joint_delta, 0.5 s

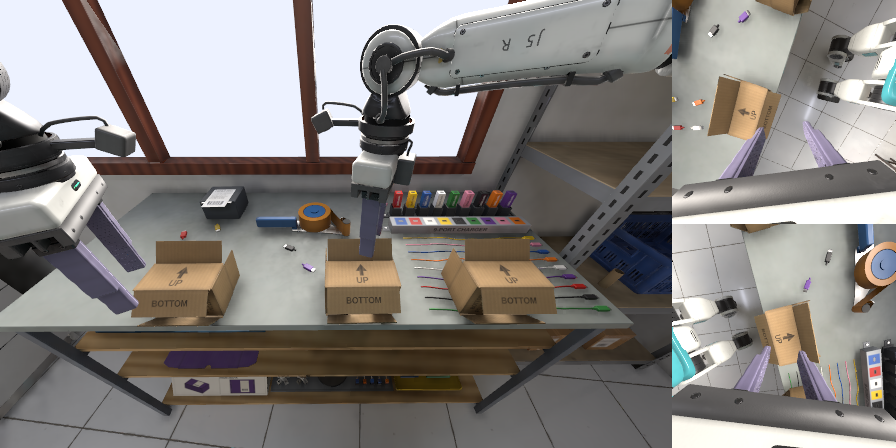R joints 130 25 -117 94 -54 81 -4, 450 -110 209, 0 0 -100, 88 -47 0, 50. L joints 122 58 -101 111 -68 99 -16, 397 267 211, 0 0 -100, -94 -35 0, 70. Torso joints 316. Base. Head -7 38. Camera 155 -10 479, 78 -9 -61, -12 -99 0

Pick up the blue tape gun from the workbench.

R500501500501499500500500 L500497500498500500501500 B539496394
